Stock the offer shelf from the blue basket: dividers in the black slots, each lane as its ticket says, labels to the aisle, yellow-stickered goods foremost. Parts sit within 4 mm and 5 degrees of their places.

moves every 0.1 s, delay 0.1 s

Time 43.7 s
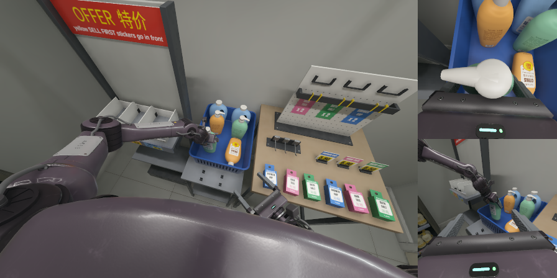C557 R536633288446517582583500555110e624571202 L501673366521586546596491473103e419582308

L494440498502500499500
L491440499
L487440499
L484441499502500500500
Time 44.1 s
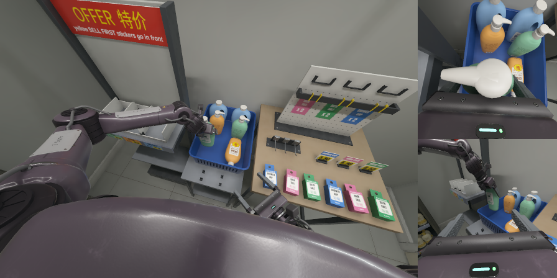C557 R536633288446517582583500555110e624571202 L496649365521586547596491473102e410573308

L480443499
L476444498502500499500e478475493
L470447498e476475489
L466450499502500500500e474479485
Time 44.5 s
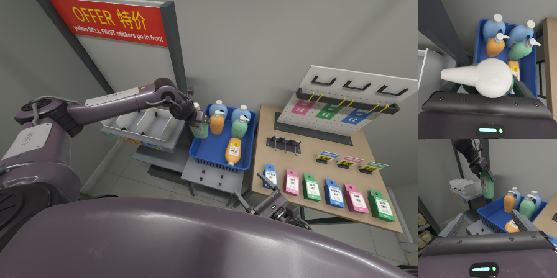C557 R536633288446517582583500555110e624571202 L485627364521585548596492472102e400563305

L462454500e473479481
L459458501502500500500
L455463502
L452467503502500500500
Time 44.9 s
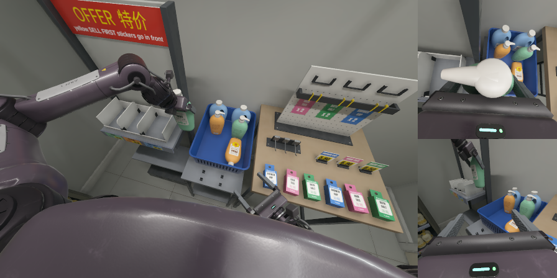C557 R537633288446517582583500555110e624571203 L467611365521585549596493472102e388555294

L449471504
L449476504502500500500
L448480506
L447483507
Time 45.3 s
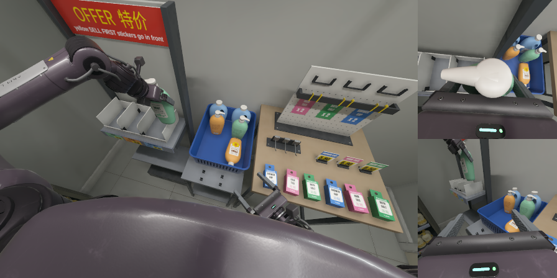C557 R537633288446517582583500555110e624571203 L444602368521584550596493472102e379551280

L446486507502499501500
L446488507
L447490507
L447491509501500501500
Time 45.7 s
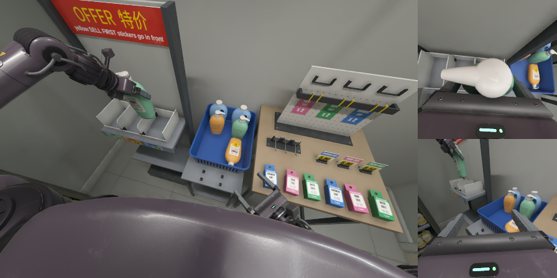C557 R537633288446518582583500555110e625571203 L420598372520583551596495472102e375548270

L447492510502500501500
L447493511
L448493512501500501500
L449493514502500501500
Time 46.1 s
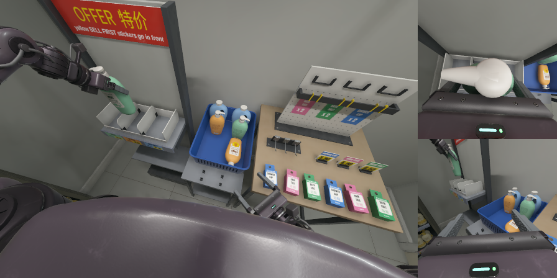C557 R537633288446518582583500555110e625571203 L395597378519583552596496472102e374548269

L452495517503499501500
L455499520
L466508523502500501500e511503527
L479519524502500501500e512503527
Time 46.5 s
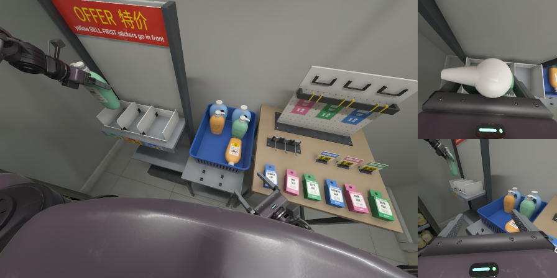C557 R537634288446518582583500555110e625571203 L376599388518582555596498472102e378550277

L490531522502500502500
L498538520
L503538515
L505531511
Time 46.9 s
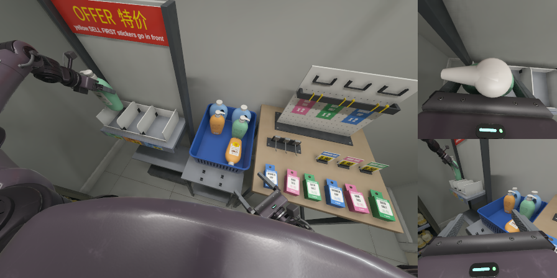C557 R537633288446518582583500555110e625571202 L373618399517581556596500472102e383553287

L504520505
L504510502
L503502499501499500500
L503498498
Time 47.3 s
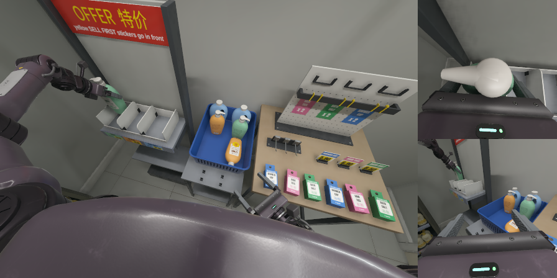C557 R537633288446518582583500555110e625571202 L373624400516581556596500472102e386556290

hold
hold
L502496498
hold
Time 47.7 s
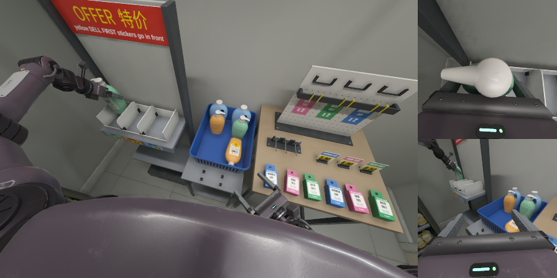C557 R537633288446518582583500555110e625571202 L373624401516581556596500473102e386556290

hold
hold
L502495497
L503494496
L503494496
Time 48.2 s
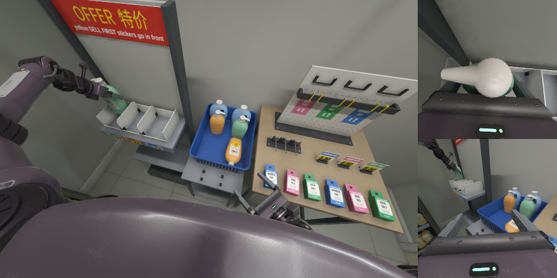C557 R537633288446518582583500555110e625571202 L374624400516581556596500473102e385556289

hold
hold
L503502501499501500500
L505508505497501501500
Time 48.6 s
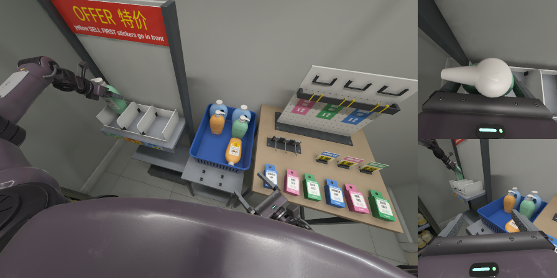C557 R537633288446518582583500555110e625571203 L374625401517582555596499472102e387557291

L505509506497501501500
L504508502
L502506498499500501500
L500504496
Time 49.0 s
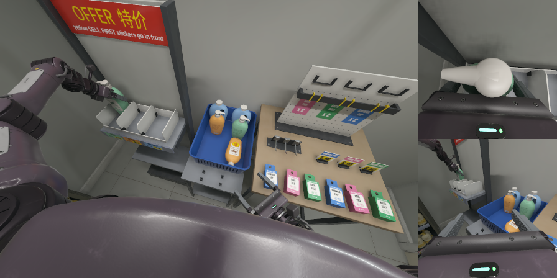C557 R537633288446518582583500555110e625571202 L375630403516584552596500471102e392558297

L501502497
L502500498
hold
L501497497
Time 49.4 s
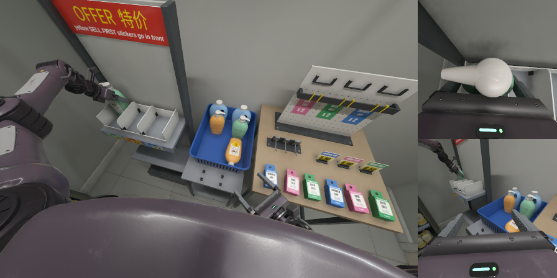C557 R537633288446518582583500555110e625571203 L375632403516584552596500471102e393559298

hold
hold
L501499498500500500510
hold
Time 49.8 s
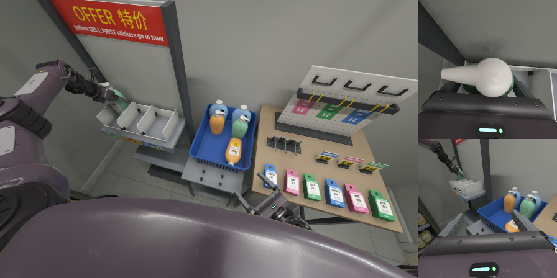C557 R537633288446517582583500555110e625571203 L375632403516584552596500471102e393559298

hold
hold
hold
hold
